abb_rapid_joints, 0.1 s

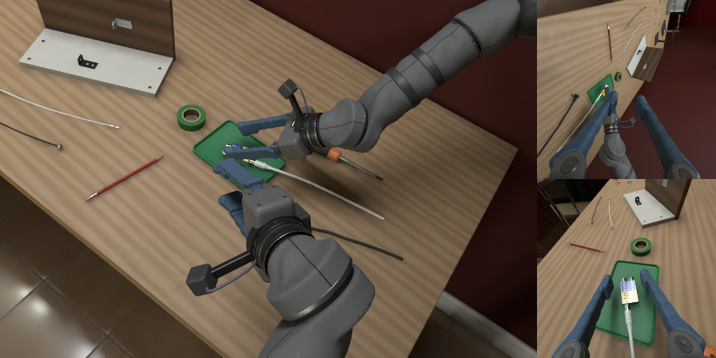R joints 90 20 -126 89 27 -45 -63, 709 -37 57, 76 28 -59, 34 -94 0, 54. L joints 43 54 -41 134 60 -77 -28, 564 162 260, 78 -38 -50, 45 -22 87, 34. Camera 334 443 796, 30 -50 -81, -76 -64 11
T_ROB_R: MoveAbsJ [90.2,20.3,-126.2,89.3,27.1,-45.5,-63.1], vmax, fine, tool0;
T_ROB_R: g_MoveTo 53.7;
T_ROB_L: MoveAbsJ [43.0,54.1,-41.1,134.1,60.1,-77.1,-27.7], vmax, fine, tool0;
T_ROB_L: g_MoveTo 34.4;

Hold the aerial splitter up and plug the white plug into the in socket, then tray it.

T_ROB_R: MoveAbsJ [94.6,23.3,-126.3,96.8,30.6,-49.0,-63.2], vmax, fine, tool0;
T_ROB_L: MoveAbsJ [43.0,54.1,-41.1,134.2,60.1,-77.2,-27.6], vmax, fine, tool0;
